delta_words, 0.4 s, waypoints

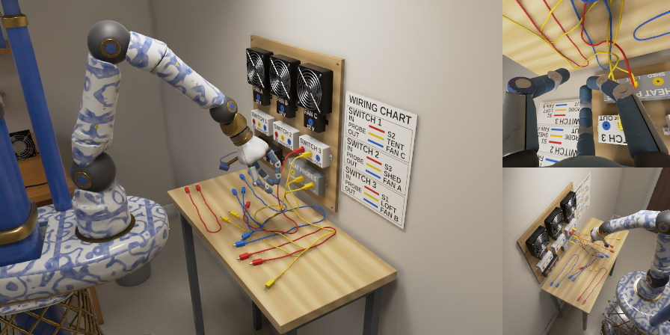R 34 600 1132, 49 87 -1, 38 -21 90, 18, tips 0 -34 147, 8 5 147, -7 3 147. Base. Camera 771, -2 44 90, 100 4 0

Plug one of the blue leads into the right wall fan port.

R left 34 down 19 near 19 tipnear 3 cw 26 tipleft 2 close 1t500500499i499500500m501500499 B500500500
